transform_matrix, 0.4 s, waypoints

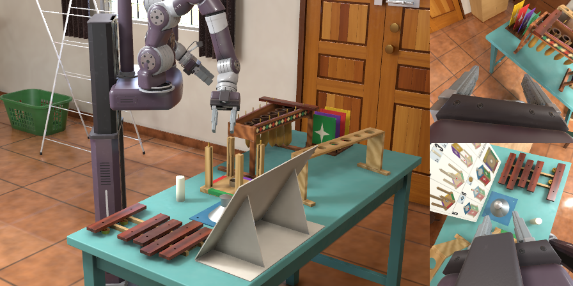R 286 -451 271, -11 -61 -79, -99 17 1, 48. L 266 297 259, 75 -10 -65, -9 -99 4, 94. Base. Camera 181 -2515 926, 4 95 -32, 100 -4 0
right matrix: -0.124 -0.986 -0.113 0.286 -0.776 0.167 -0.608 -0.451 0.619 0.012 -0.786 0.271; gripper: 0.048
left matrix: 0.652 -0.094 0.752 0.266 -0.034 -0.995 -0.095 0.297 0.757 0.037 -0.652 0.259; gripper: 0.094
base: 0.000 0.000 0.000

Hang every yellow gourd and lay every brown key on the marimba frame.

right matrix: -0.313 -0.905 -0.287 0.212 -0.692 0.424 -0.584 -0.583 0.651 0.016 -0.759 0.268
left matrix: 0.652 -0.094 0.752 0.266 -0.034 -0.995 -0.095 0.296 0.757 0.036 -0.652 0.259
